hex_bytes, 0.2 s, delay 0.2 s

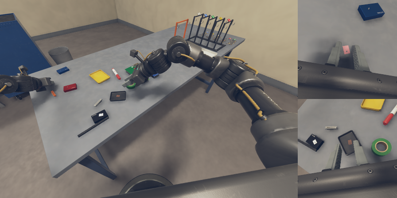R -115 368 436, -76 63 14, 19 0 98, 29. L -639 471 549, -25 62 75, 95 0 32, 28. Camera 488, 0 75 66, 100 0 0

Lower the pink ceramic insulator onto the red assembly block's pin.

800800800800800800BDA803806804800800800BF5
